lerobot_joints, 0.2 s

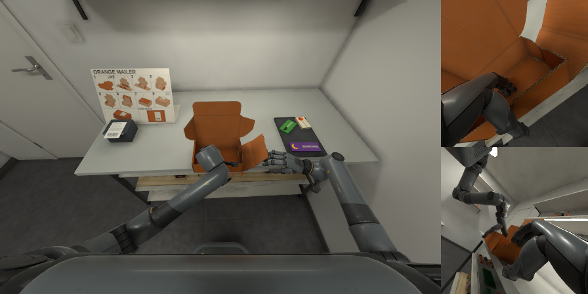R joints 0 35 3 83 128 -83 -95, 460 -220 870, 19 80 -57, 12 55 82, 55, tips 16 11 124, 27 83 125, 6 82 125, -16 83 121. L joints 13 16 -49 109 -6 -86 55, 476 22 843, -9 1 -100, -100 -1 9, 78, tips 16 0 124, 28 -94 125, 6 -94 124, -17 -93 121. Torso joints 697. Base. Head 0 52. Camera 121 0 1445, 62 0 -79, 0 -100 0
{"right_j1.pos": -0.2, "right_j2.pos": 34.5, "right_j3.pos": 2.6, "right_j4.pos": 83.5, "right_j5.pos": 127.7, "right_j6.pos": -83.1, "right_j7.pos": -94.5, "right_grip.pos": 57, "right_thumb_x.pos": 16.5, "right_thumb_y.pos": 10.8, "right_thumb_z.pos": 123.8, "right_index_x.pos": 26.8, "right_index_y.pos": 82.6, "right_index_z.pos": 125.0, "right_middle_x.pos": 5.6, "right_middle_y.pos": 82.0, "right_middle_z.pos": 124.9, "right_ring_x.pos": -15.8, "right_ring_y.pos": 83.2, "right_ring_z.pos": 121.2, "left_j1.pos": 13.0, "left_j2.pos": 16.4, "left_j3.pos": -49.3, "left_j4.pos": 108.7, "left_j5.pos": -5.5, "left_j6.pos": -86.0, "left_j7.pos": 55.2, "left_grip.pos": 81, "left_thumb_x.pos": 16.2, "left_thumb_y.pos": 0.3, "left_thumb_z.pos": 123.7, "left_index_x.pos": 27.9, "left_index_y.pos": -93.8, "left_index_z.pos": 125.1, "left_middle_x.pos": 5.6, "left_middle_y.pos": -94.3, "left_middle_z.pos": 124.4, "left_ring_x.pos": -16.7, "left_ring_y.pos": -93.2, "left_ring_z.pos": 121.3, "t1.pos": 696.6, "forward.pos": 0.0, "left.pos": 0.0, "turn_left.pos": 0.0, "pan.pos": -0.1, "tilt.pos": 52.0}

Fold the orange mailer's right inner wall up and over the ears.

{"right_j1.pos": 7.3, "right_j2.pos": 35.7, "right_j3.pos": 0.0, "right_j4.pos": 79.9, "right_j5.pos": 126.2, "right_j6.pos": -84.3, "right_j7.pos": -91.4, "right_grip.pos": 61, "right_thumb_x.pos": 16.5, "right_thumb_y.pos": 9.9, "right_thumb_z.pos": 123.8, "right_index_x.pos": 26.7, "right_index_y.pos": 83.4, "right_index_z.pos": 125.0, "right_middle_x.pos": 5.6, "right_middle_y.pos": 86.0, "right_middle_z.pos": 124.4, "right_ring_x.pos": -15.8, "right_ring_y.pos": 84.1, "right_ring_z.pos": 121.2, "left_j1.pos": 13.4, "left_j2.pos": 16.1, "left_j3.pos": -48.7, "left_j4.pos": 107.0, "left_j5.pos": -2.9, "left_j6.pos": -86.0, "left_j7.pos": 54.1, "left_grip.pos": 86, "left_thumb_x.pos": 16.3, "left_thumb_y.pos": 0.2, "left_thumb_z.pos": 123.7, "left_index_x.pos": 27.9, "left_index_y.pos": -92.8, "left_index_z.pos": 125.4, "left_middle_x.pos": 5.6, "left_middle_y.pos": -105.8, "left_middle_z.pos": 124.7, "left_ring_x.pos": -16.4, "left_ring_y.pos": -93.5, "left_ring_z.pos": 121.3, "t1.pos": 695.2, "forward.pos": 0.0, "left.pos": 0.0, "turn_left.pos": 0.0, "pan.pos": -0.1, "tilt.pos": 52.0}
